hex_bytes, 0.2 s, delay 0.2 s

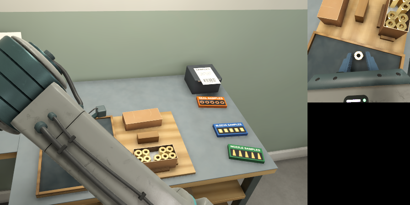R -94 677 560, 46 83 31, 55 0 -83, 35. Base. Camera 1509, 6 65 76, 100 -9 0

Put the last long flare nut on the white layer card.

81B8037F286269671CAD9800800800
